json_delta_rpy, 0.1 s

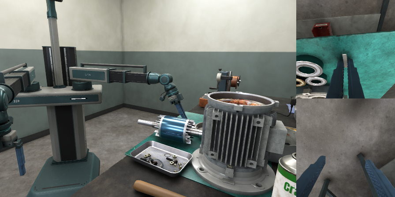R 788 15 786, 0 0 -100, 0 100 0, 80. L 501 752 818, 35 37 -86, -72 70 0, 7. Camera 1383 345 1164, -95 21 -24, 22 98 1

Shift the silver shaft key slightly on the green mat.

{"left": {"grip": 0.21}}
